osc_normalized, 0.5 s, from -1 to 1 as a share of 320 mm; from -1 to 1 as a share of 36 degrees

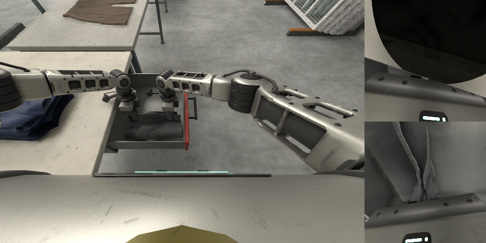R 421 61 691, -20 0 -98, 98 0 -20, 10. L 420 238 691, -21 0 -98, 98 1 -21, 14. Base. Head 0 62. Camera 104 0 1230, 47 0 -88, 0 -100 0

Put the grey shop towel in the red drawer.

[0.018, 0.000, 0.010, -0.006, -0.022, 0.004, 0.08, 0.020, 0.001, 0.009, -0.002, -0.046, 0.003, 0.42, 0.000, 0.000, 0.000, 0.000, 0.000]
